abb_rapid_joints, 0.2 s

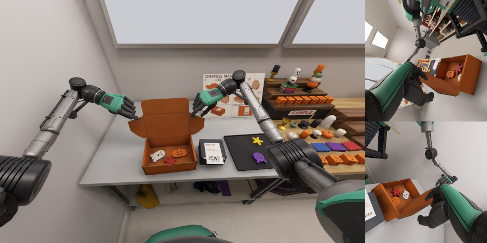R joints 49 26 -18 70 94 -102 -91, 524 -154 1023, 12 41 -90, -37 86 34, 29, tips 15 16 124, 15 77 126, 6 44 74, -10 40 65, -22 39 59. L joints 59 24 -27 54 102 -105 -113, 544 137 1024, 14 -55 -82, 62 70 -36, 23, tips 15 -20 124, 15 -73 126, 6 -44 75, -10 -40 66, -21 -39 59. Torso joints 319. Base. Head -9 40. Camera 108 -13 1381, 72 -12 -68, -16 -99 1
T_ROB_R: MoveAbsJ [49.1,26.1,-17.9,70.3,94.1,-101.5,-90.7], vmax, fine, tool0;
T_ROB_R: g_MoveTo 29.2;
T_ROB_R: Set_thumb [15.1,16.2,124.4];
T_ROB_R: Set_index [15.3,77.0,125.6];
T_ROB_R: Set_middle [6.2,43.7,73.7];
T_ROB_R: Set_ring [-9.8,40.5,65.3];
T_ROB_R: Set_little [-21.5,39.0,58.9];
T_ROB_L: MoveAbsJ [59.1,23.5,-27.2,53.5,101.9,-105.0,-113.4], vmax, fine, tool0;
T_ROB_L: g_MoveTo 23.3;
T_ROB_L: Set_thumb [15.2,-20.1,124.3];
T_ROB_L: Set_index [15.5,-73.3,125.6];
T_ROB_L: Set_middle [6.1,-43.6,74.6];
T_ROB_L: Set_ring [-9.8,-40.2,65.8];
T_ROB_L: Set_little [-21.4,-38.8,59.1];
Set_torso [319.4];
Set_base [0.0,0.0,0.0];
Set_head [-9.0,39.8];

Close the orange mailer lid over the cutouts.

T_ROB_R: MoveAbsJ [47.1,26.3,-17.8,70.8,93.5,-100.2,-92.0], vmax, fine, tool0;
T_ROB_R: g_MoveTo 26.4;
T_ROB_R: Set_thumb [14.8,17.4,124.3];
T_ROB_R: Set_index [15.3,74.0,125.6];
T_ROB_R: Set_middle [6.2,43.7,74.2];
T_ROB_R: Set_ring [-9.8,40.5,66.7];
T_ROB_R: Set_little [-21.0,38.9,59.3];
T_ROB_L: MoveAbsJ [58.1,23.4,-27.5,52.9,101.1,-104.5,-115.0], vmax, fine, tool0;
T_ROB_L: g_MoveTo 23.2;
T_ROB_L: Set_thumb [15.0,-19.8,124.3];
T_ROB_L: Set_index [15.4,-72.9,125.6];
T_ROB_L: Set_middle [6.0,-43.8,75.0];
T_ROB_L: Set_ring [-9.9,-41.0,66.2];
T_ROB_L: Set_little [-21.2,-38.9,59.1];
Set_base [0.1,0.0,0.0];
